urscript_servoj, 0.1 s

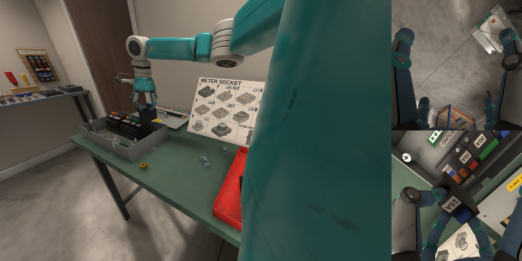R joints 52 55 -43 67 -111 84 -73, 568 -434 176, 13 0 -99, -2 -100 0, 40, tips 0 -26 121, 94 0 110, 0 28 122, -20 0 122. L joints 96 53 -64 83 -77 106 -37, 495 217 447, 0 0 -100, 0 -100 0, 126, tips 0 73 123, 73 0 123, 0 -73 123, -73 0 123. Torso joints 599. Base. Head -60 30. Camera 122 -78 368, 43 -75 -50, -87 -50 0
servoj([0.9094, 0.9570, -0.7462, 1.1777, -1.9355, 1.4729, -1.2656]) # right
rq_move(173) # right
set_thumb([0.000, -0.026, 0.121]) # right
set_index([0.094, 0.000, 0.110]) # right
set_middle([0.000, 0.028, 0.122]) # right
set_ring([-0.020, 0.000, 0.122]) # right
servoj([1.6738, 0.9316, -1.1192, 1.4497, -1.3384, 1.8549, -0.6447]) # left
rq_move(0) # left
set_thumb([0.000, 0.073, 0.123]) # left
set_index([0.073, 0.000, 0.123]) # left
set_middle([0.000, -0.073, 0.123]) # left
set_ring([-0.073, 0.000, 0.123]) # left
set_torso([0.599])
set_base([0.000, 0.000, 0.0000])
set_head([-1.0467, 0.5228])

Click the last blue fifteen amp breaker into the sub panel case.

servoj([0.9088, 0.9000, -0.7794, 1.1056, -1.9630, 1.4245, -1.3028]) # right
rq_move(203) # right
set_thumb([0.000, 0.011, 0.093]) # right
set_index([0.094, 0.000, 0.109]) # right
set_middle([0.000, -0.021, 0.075]) # right
servoj([1.6736, 0.9312, -1.1193, 1.4487, -1.3386, 1.8550, -0.6456]) # left
set_base([0.000, 0.000, -0.0001])
